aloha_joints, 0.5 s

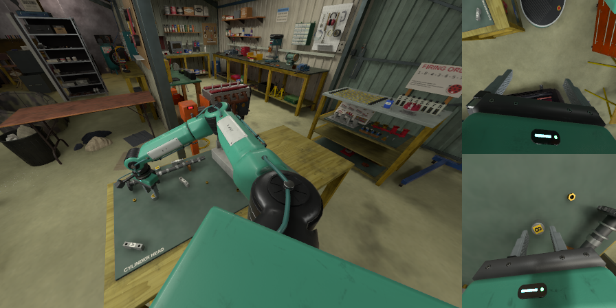R joints 90 50 -112 89 -90 67 -51, 625 -347 60, 1 0 -100, 100 -1 1, 45. L joints 160 55 -116 110 -43 110 -92, 378 297 573, -1 0 -100, -57 82 0, 110. Torso joints 719. Base. Head -66 38. Camera 91 -78 663, 32 -71 -62, -91 -41 0
[2.797, 0.961, -2.021, 1.916, -0.743, 1.913, -1.597, 1.00, 1.566, 0.876, -1.957, 1.552, -1.571, 1.172, -0.884, 0.41, 0.719, 0.000, 0.000, 0.000, -1.144, 0.668]

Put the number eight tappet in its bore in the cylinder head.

[2.797, 0.961, -2.021, 1.917, -0.743, 1.913, -1.597, 1.00, 1.533, 0.866, -1.961, 1.539, -1.587, 1.141, -0.880, 0.41, 0.719, 0.000, 0.000, 0.000, -1.142, 0.668]
